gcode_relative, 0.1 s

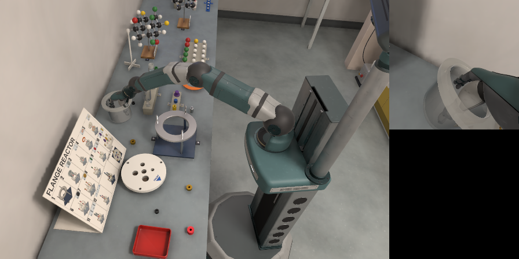R 694 -412 67, 0 -1 -100, 83 -56 1, 78, tips 14 6 127, 21 101 126, 7 95 127. Base. Camera 496 721 1173, -11 -66 -74, -99 11 5

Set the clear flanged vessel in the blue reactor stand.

G91 G1 X-12.5 Y7.9 Z16.4 A0.0 B0.0 C0.0 S96.0
